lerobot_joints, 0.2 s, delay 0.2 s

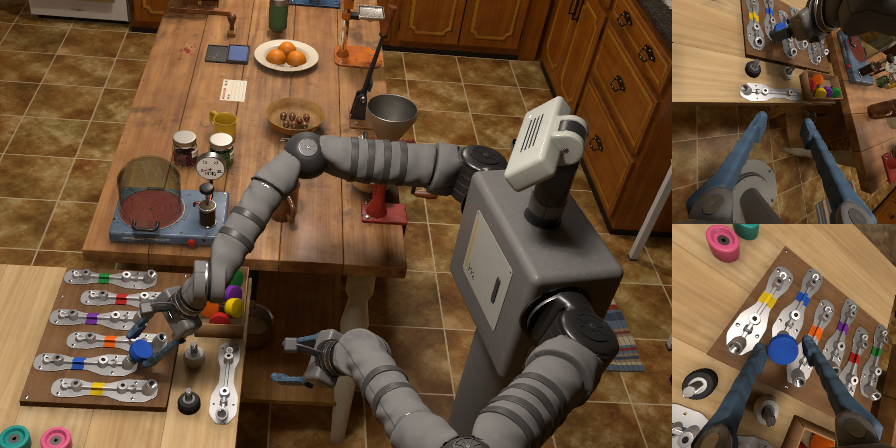R joints 96 17 -124 70 84 -59 -126, 761 -151 26, 56 -12 -82, 40 -83 39, 56. L joints 102 42 -115 129 -141 42 77, 485 10 122, 40 -59 -70, -45 -80 40, 53. Camera 712 994 1346, -22 -73 -65, -97 21 9
{"right_j1.pos": 96.1, "right_j2.pos": 16.9, "right_j3.pos": -123.6, "right_j4.pos": 70.5, "right_j5.pos": 84.2, "right_j6.pos": -59.0, "right_j7.pos": -125.7, "right_grip.pos": 45, "left_j1.pos": 102.4, "left_j2.pos": 42.2, "left_j3.pos": -115.1, "left_j4.pos": 128.8, "left_j5.pos": -141.0, "left_j6.pos": 41.7, "left_j7.pos": 77.1, "left_grip.pos": 43}

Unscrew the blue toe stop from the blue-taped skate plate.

{"right_j1.pos": 94.1, "right_j2.pos": 18.0, "right_j3.pos": -120.3, "right_j4.pos": 70.3, "right_j5.pos": 82.5, "right_j6.pos": -60.6, "right_j7.pos": -62.3, "right_grip.pos": 45, "left_j1.pos": 102.4, "left_j2.pos": 42.2, "left_j3.pos": -115.1, "left_j4.pos": 128.8, "left_j5.pos": -141.0, "left_j6.pos": 41.7, "left_j7.pos": 77.1, "left_grip.pos": 43}
